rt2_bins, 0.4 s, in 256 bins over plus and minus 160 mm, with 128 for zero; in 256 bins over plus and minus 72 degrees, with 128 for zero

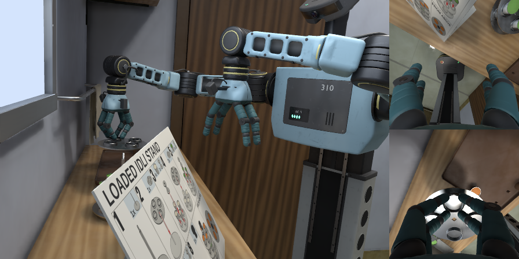R 488 -481 174, 0 0 -100, -100 -8 0, 15, tips 19 -16 129, 19 15 129, -19 14 129, -19 -15 129. L 408 -58 246, 0 0 -100, 0 -100 0, 112, tips 19 66 131, 19 -66 131, -19 -66 131, -19 66 131. Base. Camera 1002 455 386, -67 -72 -17, -74 67 7

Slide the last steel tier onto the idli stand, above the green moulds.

0 160 191 148 128 128 127 255 128 128 128 128 128 128 128 128 128 128 128 128 128 128 128 128 128 128 0 128 128 128 128 128 128 128 128 128 128 128 128 128 128 128
